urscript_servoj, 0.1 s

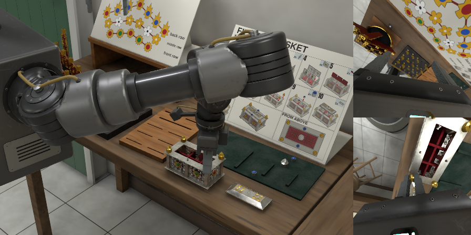R joints 114 44 -124 127 -66 4 -143, 425 -302 74, 0 0 -100, 74 67 0, 13. L joints 143 27 -143 96 -62 43 -173, 535 318 287, 0 0 -100, 64 -77 0, 110. Torso joints 621. Base. Camera -223 -975 788, 54 66 -52, 78 -63 1
servoj([1.9968, 0.7599, -2.1694, 2.2230, -1.1547, 0.0690, -2.4944]) # right
rq_move(225) # right
servoj([2.4969, 0.4633, -2.4977, 1.6687, -1.0878, 0.7560, -3.0123]) # left
rq_move(0) # left
set_torso([0.621])
set_base([0.000, 0.000, 0.0000])

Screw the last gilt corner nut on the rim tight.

servoj([1.9940, 0.7618, -2.1625, 2.2228, -1.1604, 0.0699, -1.9800]) # right
rq_move(255) # right
servoj([2.4983, 0.4630, -2.4982, 1.6679, -1.0884, 0.7575, -3.0136]) # left
set_base([0.000, 0.000, -0.0001])
